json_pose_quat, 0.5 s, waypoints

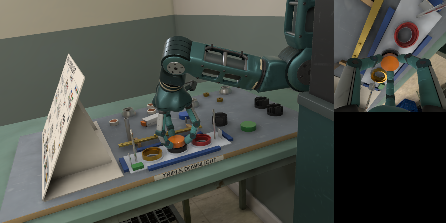R 212 274 874, 2 0 -100, -99 -17 -2, 39, tips 0 -29 152, 24 14 152, -24 14 152. Base. Camera -470 389 1219, 92 -13 -36, -19 -98 -11
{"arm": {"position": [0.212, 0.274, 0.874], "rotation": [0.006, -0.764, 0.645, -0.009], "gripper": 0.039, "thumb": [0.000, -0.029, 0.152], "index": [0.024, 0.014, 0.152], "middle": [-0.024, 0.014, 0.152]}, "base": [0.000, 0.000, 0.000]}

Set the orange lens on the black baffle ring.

{"arm": {"position": [0.212, 0.274, 0.869], "rotation": [0.006, -0.764, 0.645, -0.008], "gripper": 0.025, "thumb": [0.000, -0.027, 0.152], "index": [0.022, 0.012, 0.152], "middle": [-0.022, 0.013, 0.152]}}
